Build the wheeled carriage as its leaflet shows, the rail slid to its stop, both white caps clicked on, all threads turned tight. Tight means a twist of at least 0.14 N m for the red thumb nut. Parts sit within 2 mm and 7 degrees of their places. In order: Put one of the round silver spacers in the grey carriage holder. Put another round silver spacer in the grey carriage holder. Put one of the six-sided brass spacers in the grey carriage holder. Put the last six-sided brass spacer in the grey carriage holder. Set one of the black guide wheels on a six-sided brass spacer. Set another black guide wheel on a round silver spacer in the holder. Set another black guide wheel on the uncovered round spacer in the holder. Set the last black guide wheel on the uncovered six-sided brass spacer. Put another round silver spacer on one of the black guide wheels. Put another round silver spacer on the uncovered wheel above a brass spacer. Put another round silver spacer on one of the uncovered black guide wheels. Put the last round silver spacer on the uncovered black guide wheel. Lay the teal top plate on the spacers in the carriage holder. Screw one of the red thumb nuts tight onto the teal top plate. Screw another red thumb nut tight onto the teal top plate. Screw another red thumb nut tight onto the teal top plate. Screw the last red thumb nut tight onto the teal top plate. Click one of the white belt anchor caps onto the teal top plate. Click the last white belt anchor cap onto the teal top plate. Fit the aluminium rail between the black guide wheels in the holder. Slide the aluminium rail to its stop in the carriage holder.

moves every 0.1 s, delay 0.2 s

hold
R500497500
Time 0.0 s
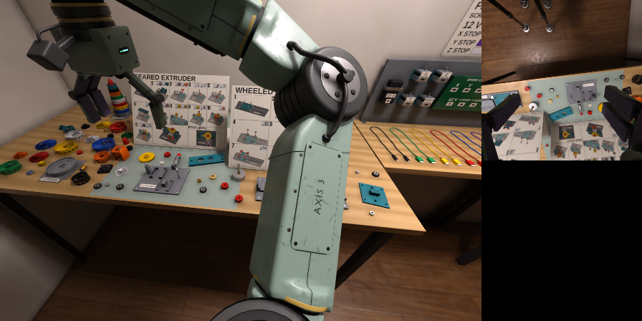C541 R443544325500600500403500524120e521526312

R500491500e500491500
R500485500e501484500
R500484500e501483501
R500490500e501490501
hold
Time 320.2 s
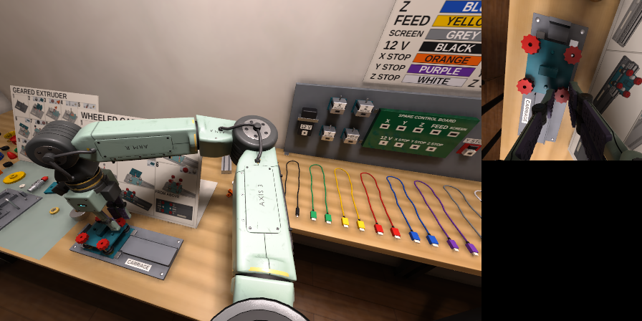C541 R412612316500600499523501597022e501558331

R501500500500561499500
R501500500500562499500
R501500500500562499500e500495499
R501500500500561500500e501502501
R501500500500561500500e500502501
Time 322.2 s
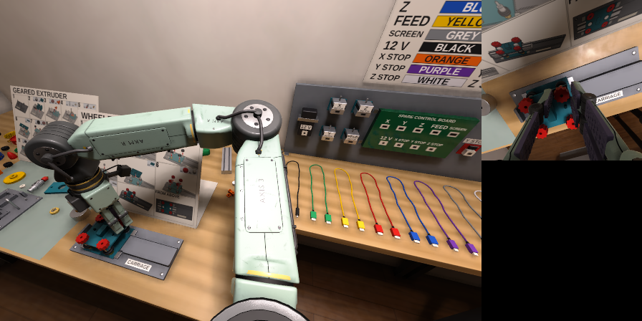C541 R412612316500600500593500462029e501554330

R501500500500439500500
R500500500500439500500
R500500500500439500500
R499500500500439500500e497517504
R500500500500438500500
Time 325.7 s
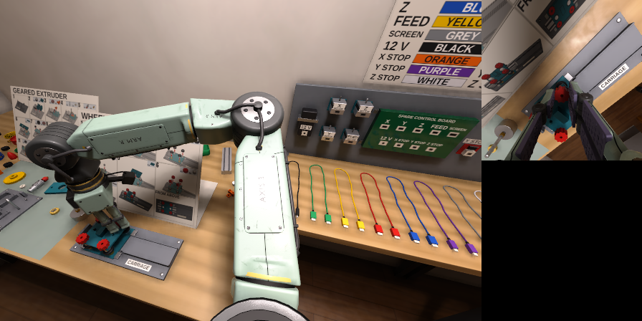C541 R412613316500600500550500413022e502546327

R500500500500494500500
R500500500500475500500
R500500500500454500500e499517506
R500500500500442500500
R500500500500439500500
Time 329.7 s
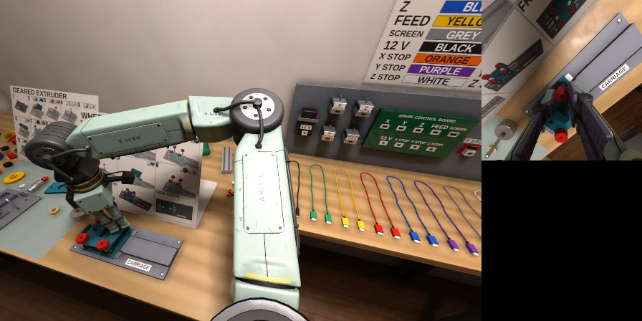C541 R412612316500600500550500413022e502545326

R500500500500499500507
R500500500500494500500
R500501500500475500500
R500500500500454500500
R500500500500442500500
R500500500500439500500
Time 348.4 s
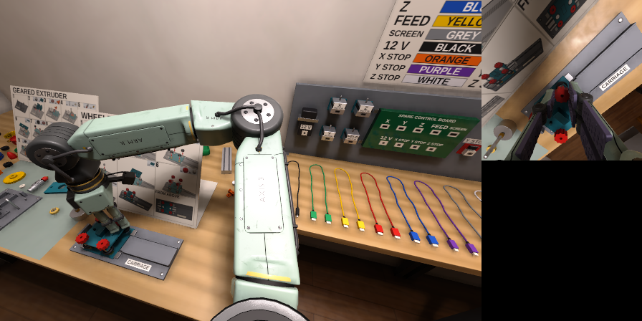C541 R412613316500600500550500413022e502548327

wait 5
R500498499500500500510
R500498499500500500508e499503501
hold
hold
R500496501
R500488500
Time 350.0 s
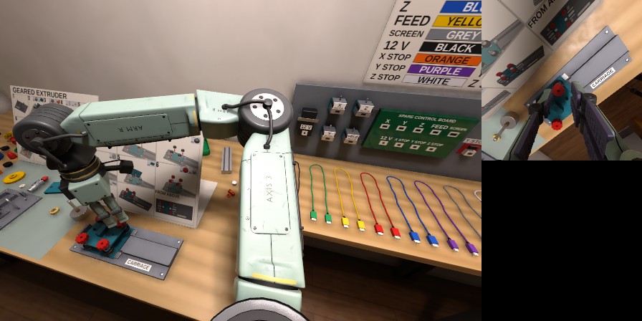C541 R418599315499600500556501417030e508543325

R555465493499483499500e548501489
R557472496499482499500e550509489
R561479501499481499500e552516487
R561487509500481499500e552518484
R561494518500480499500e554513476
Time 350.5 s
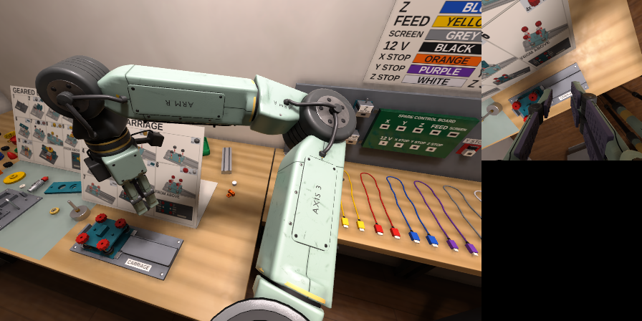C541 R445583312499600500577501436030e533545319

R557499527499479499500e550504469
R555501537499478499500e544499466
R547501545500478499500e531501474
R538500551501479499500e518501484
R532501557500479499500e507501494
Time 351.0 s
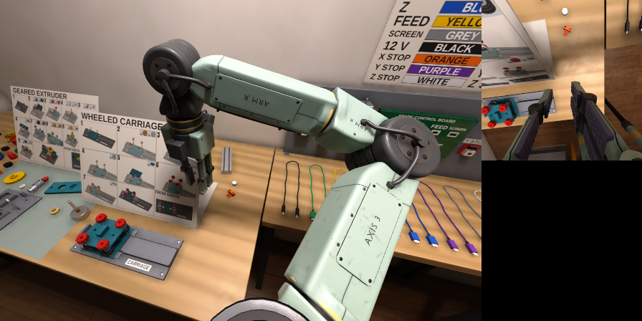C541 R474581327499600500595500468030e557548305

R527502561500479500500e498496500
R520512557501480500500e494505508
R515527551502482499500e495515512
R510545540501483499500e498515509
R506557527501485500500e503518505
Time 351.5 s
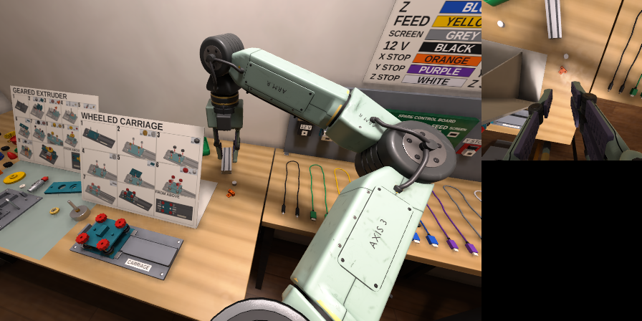C541 R487586356500600499600500504030e557551306

R503560515501487500500
R501558508501489500500
R500548504501493500500
R499533501501497500500
R499520500
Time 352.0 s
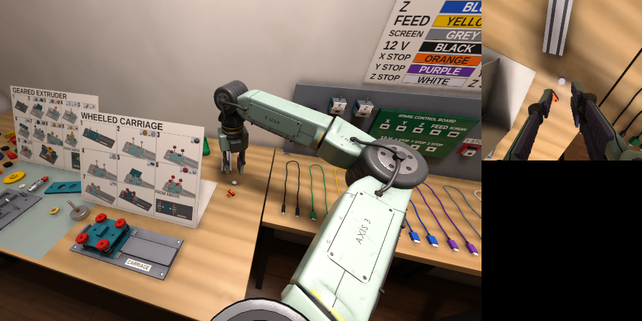C541 R489613364500600499597500525030e559562308

hold
R500502500
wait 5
R500501500
hold
hold
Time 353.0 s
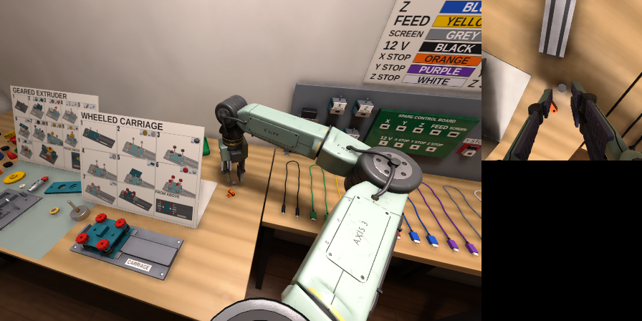C541 R489619364500600500597500526030e560565309

hold
R500506501
R500512502
R500516502
R500515501
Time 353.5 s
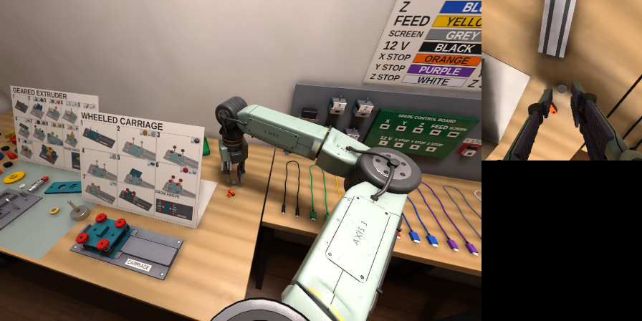C541 R489621364500600500597500526030e560566309

R500510500
hold
R500500500
R500500500500500500478
hold
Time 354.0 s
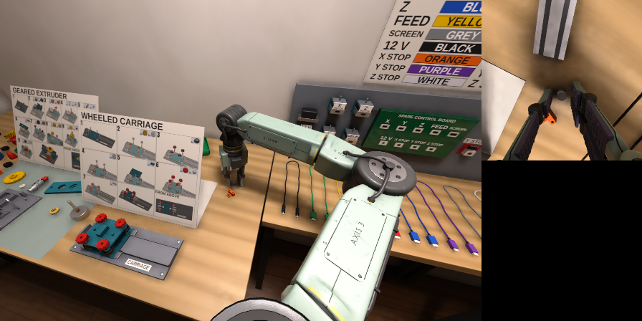C541 R489625365500600500597500526030e560568309

hold
hold
hold
hold
hold
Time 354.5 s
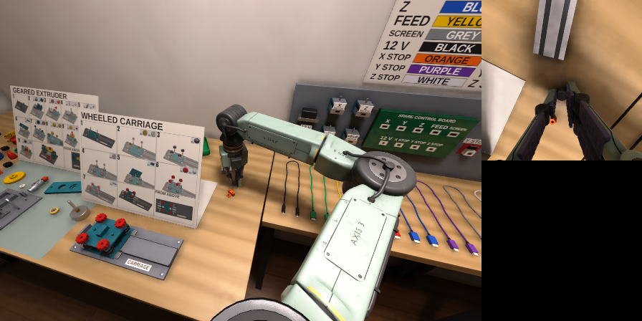C541 R489625365500600500597500526015e560568309

hold
R500491500500499500500
R500481500500498500500
R500466499500493500500
R499454498500486500500
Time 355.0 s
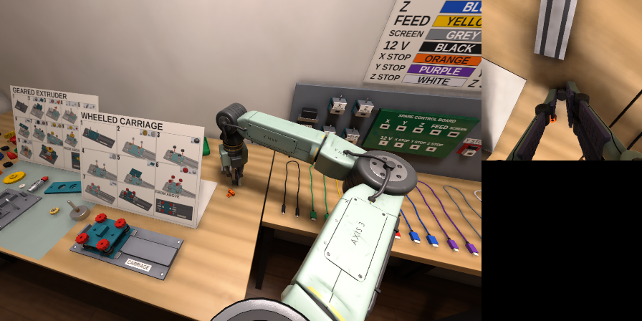C541 R489622364500600500596500527015e560566309

R498443496500480500500
R498439492500475500500
R496437485500470500500
R494443477499468500500e495469491
R491455464499466500500e500474488
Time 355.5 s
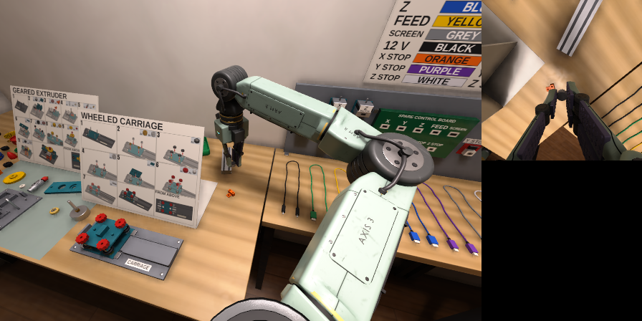C541 R488594361500600501580500560015e557554307

R488471453499465500500e504486489
R484489447500465500500e507501494
R481501447499465500500
R477507449499465500500e500502501
R473510451499464500500e495495502
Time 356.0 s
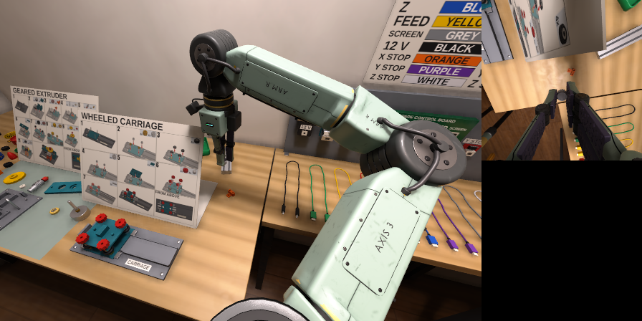C541 R481581338500600501530499595015e559549303

R467513454499464500500e488499511
R463515460499465500500e479506522
R458516465499465500500
R454516470499465500500
R448517474499464501500
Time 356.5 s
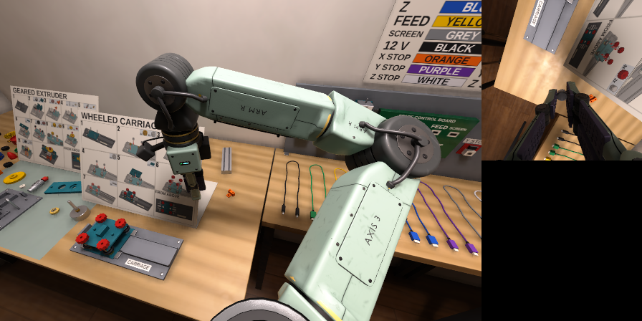C541 R464587316501600501468499595015e551548310

R443517481499464501500
R440516489499466501500
R436516494500467501500
R436516499500470501500
R438517503500472501500
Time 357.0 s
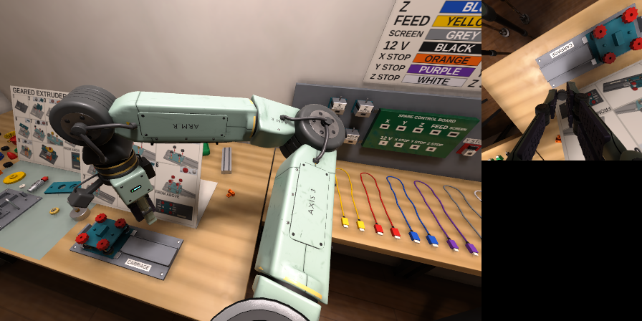C541 R435595307501600499419501559015e521552326

R446523505500477501500
R458529504501483502500
R474528503501490502500
R488523502501496501500
R497513502
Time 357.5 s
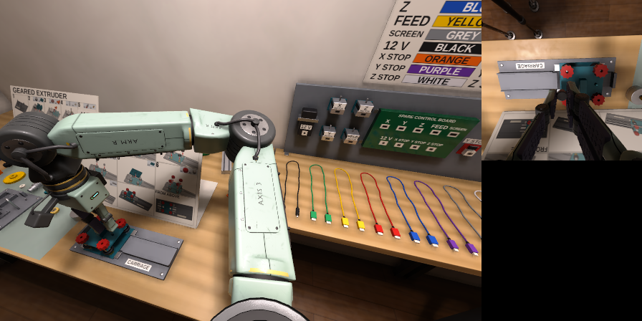C541 R411607308501600500403501525015e497559331

hold
hold
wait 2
R500501500
R500503500
R500505500
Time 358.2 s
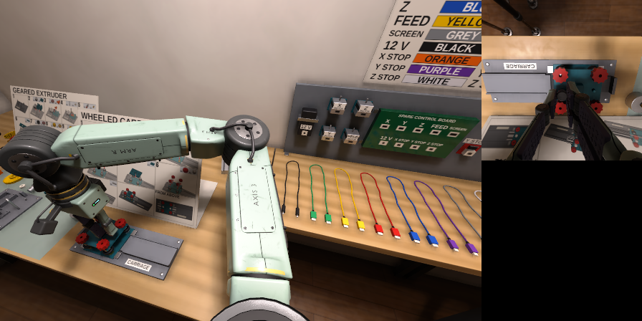C541 R410610309500600500403500525015e496560331

R500505500
R500505500
R500505500
R500506500
R500506500
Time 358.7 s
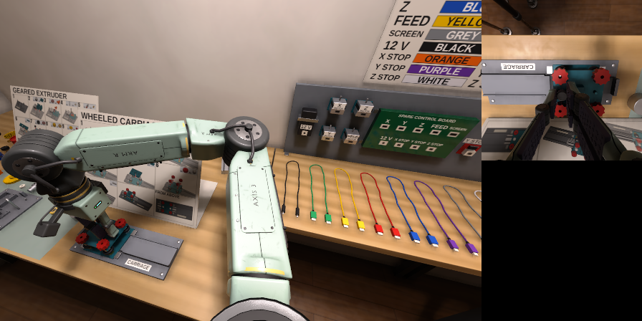C541 R410613309500600500403500525015e496561331

R500505500
R500506500
R500508500
R500509500
hold
hold
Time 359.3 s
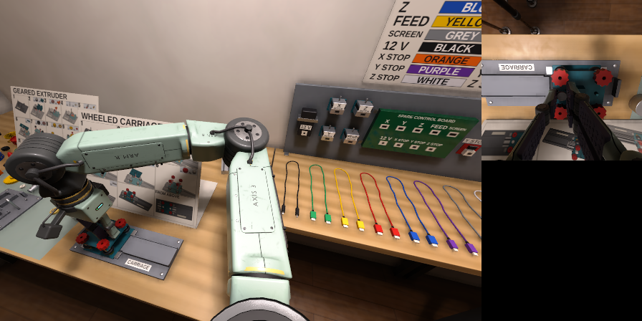C541 R409614309500600501403500525015e496562332

R500504500
R500500500
R500499500
hold
hold
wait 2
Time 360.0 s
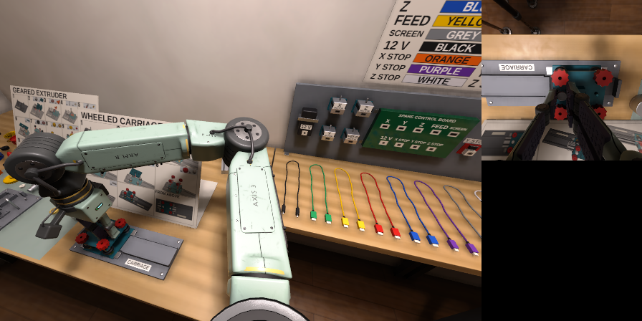C541 R410614308500600500403500525015e496562331

hold
R500499500500500500510
R500499500500500500505
hold
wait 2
R500495500
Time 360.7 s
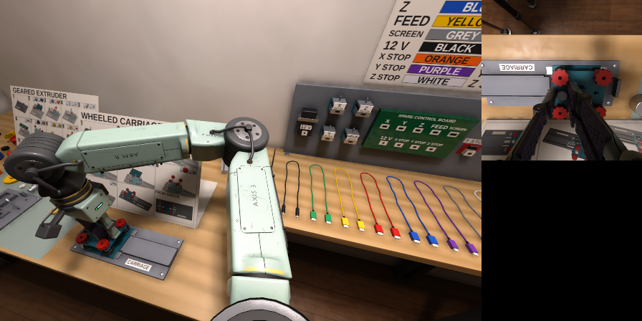C541 R410613309500600500403500525020e496562331

R500487500500500500509
R501474504
R502461510
R504452521
R506449532
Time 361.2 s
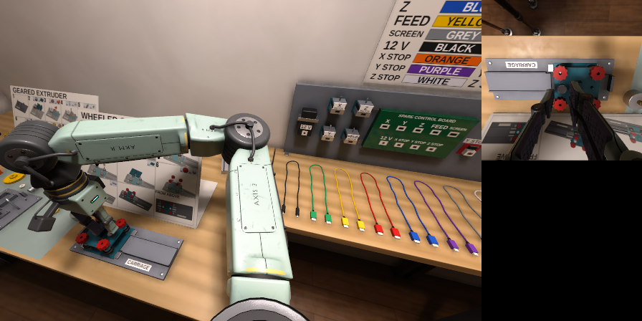C541 R410604310500600500403500525029e497557330

R508450541
R509452543
R511452544
R512452543
R513453543
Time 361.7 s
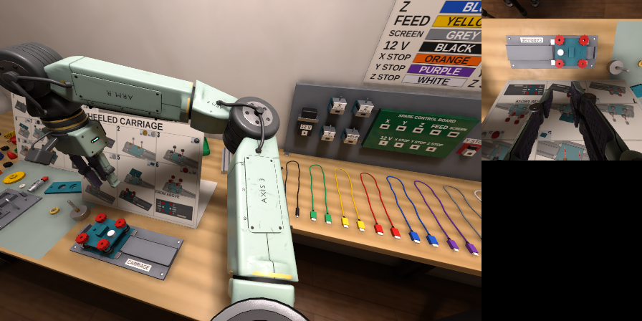C541 R414578330500600500403500525029e499547327

R513455544
R516461548e492477489
R520471553501502500500e493476488
R525481558501508500500e493481489
R527493559501517500500e490491494
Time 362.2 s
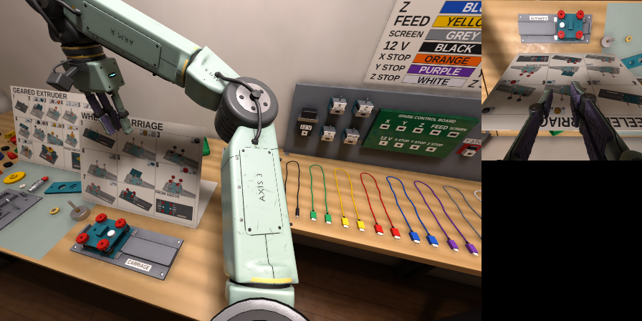C541 R422556354500600499403500526029e496537322

R530500560501526499500e487497497
R531505558501531499500e482501499
R527517549501534499500e489507502
R521535537502536499500
R513550523502536499500
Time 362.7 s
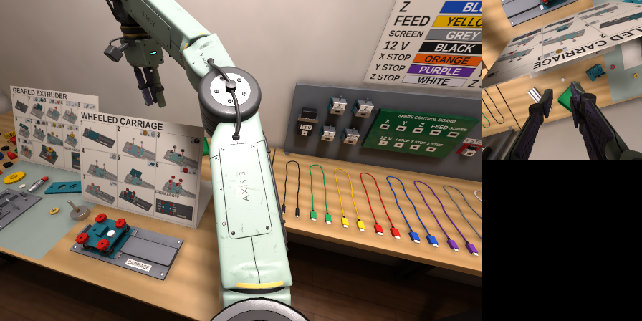C541 R437557382500600498423501564029e488535321

R507557513501537500500
R502557505500536500500
R500559501500536500500
R500561500500534500500
R500565500500533500500
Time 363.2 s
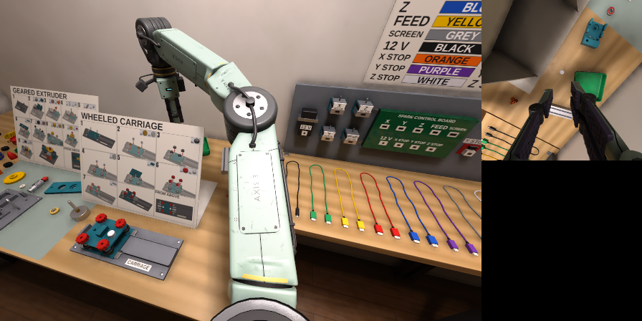C541 R440584389500600500478501597029e501546327

R500563500500529500500
R500557499500524500500
R500545499501515501500
R500532500501507500500
R500517500500502500500
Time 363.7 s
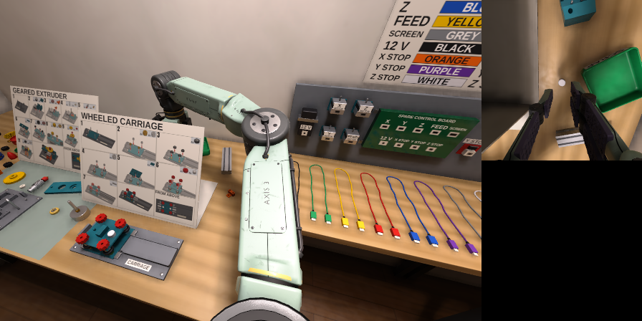C541 R440615389500600500523500597029e509557330

R499507500
hold
hold
R500500500
R500505500
R500512500
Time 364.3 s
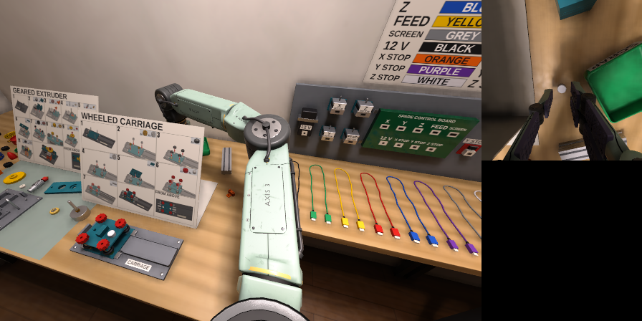C541 R440619389500600500525500597029e509560331

R500516500
R499514500
R499508500
hold
hold
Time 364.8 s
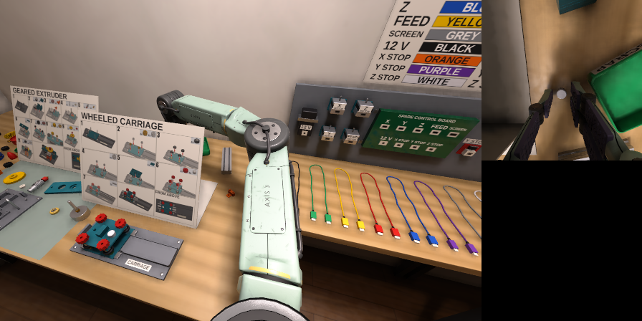C541 R440625389500600500525500597029e509562331

R500500500500500500479
hold
hold
hold
hold
hold
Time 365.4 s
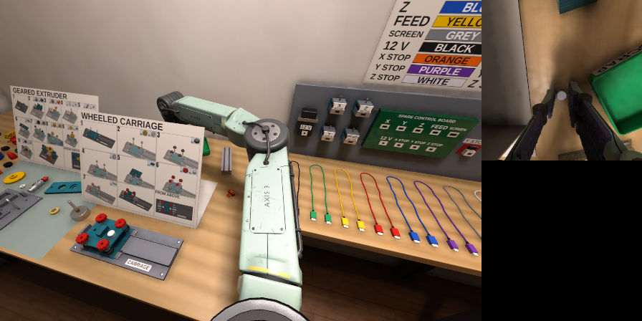C541 R440625389500600500525500597016e509562331

hold
hold
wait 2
R500492500
R500481500500501500500
R500465500500504500500
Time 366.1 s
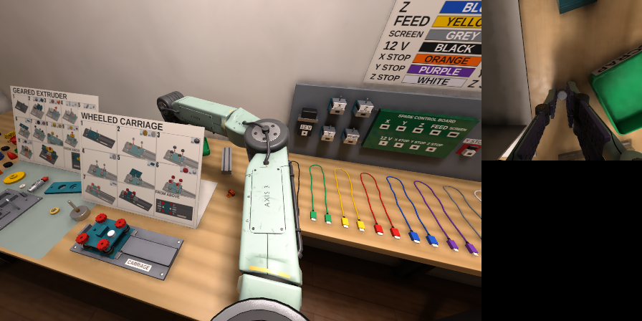C541 R440625389500600500525500597015e509562331

R500453499500507500500
R500443499500510500500
R499437499500512500500
R499435498500514500500
R498434497500516500500
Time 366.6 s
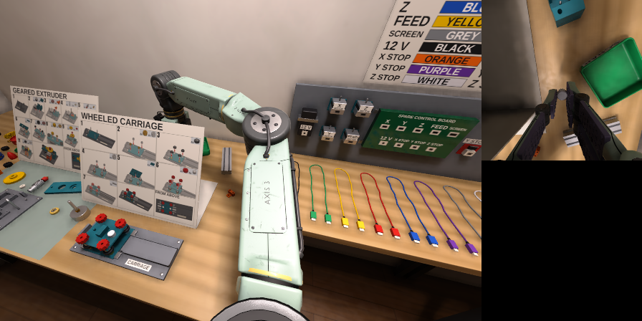C541 R440603388500600500536500593015e506551328

R497435495500517500500
R496435494500518499500
R494437490500519499500
R490440484500520500500
R482456470500521500500
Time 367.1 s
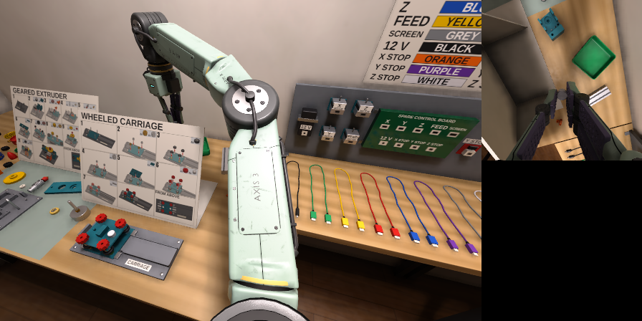C541 R438569386500600500562500579015e494537322

R474475457500521499500e500485490
R469491448499521499500e510493495
R467499445499521500500e510497498
R467508444499522500500e509499500
R468517446499521500500e505503502
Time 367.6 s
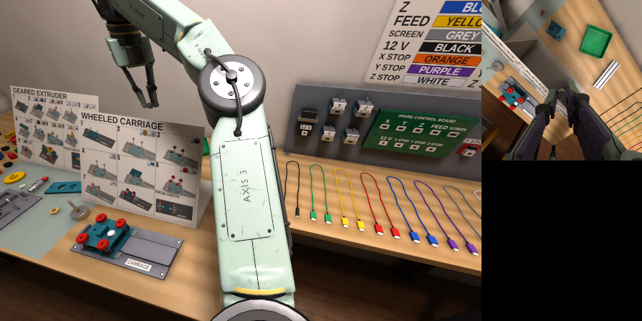C541 R427553366500600501586500551015e493529317

R471529451499521501500e504513509
R473539455499520501500e503516510
R475546458499520501500e499523514
R476549459499519500500e495524513
R477549461499517500500e493519510
